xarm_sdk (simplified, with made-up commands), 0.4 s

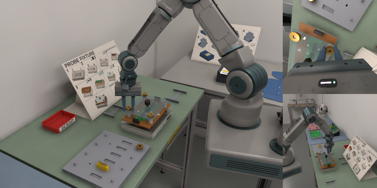R 516 -17 108, 0 1 -100, 96 27 0, 25. Base. Camera 205 920 725, 23 -84 -48, -97 -26 0
arm.set_servo_cartesian([516.0, -16.8, 108.4, 179.8, -0.5, 105.5])
arm.set_gripper_position(197)
base.move(0.0, 0.0, 0.0)

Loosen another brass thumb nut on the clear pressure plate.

arm.set_servo_cartesian([516.6, -18.7, 113.5, 179.5, 0.1, 161.7])
arm.set_gripper_position(168)
base.move(0.2, 0.0, 0.0)
